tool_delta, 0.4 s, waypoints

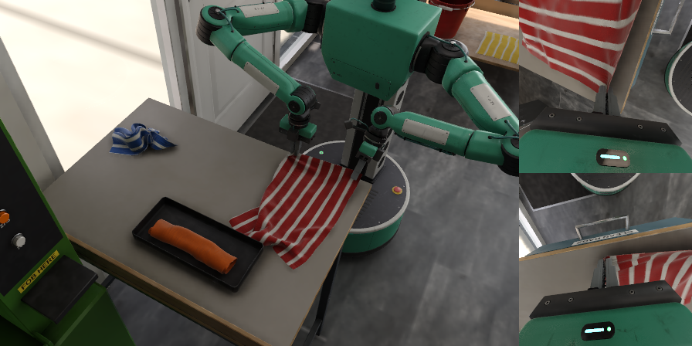R 120 1098 1077, -3 100 -5, 86 0 -51, 3. L 307 1097 967, -35 87 -35, 38 47 80, 2. Base. Camera 1941, 0 75 66, 100 0 0

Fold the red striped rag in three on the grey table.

R516500513500503500502 L498520506499499500498 B500500500
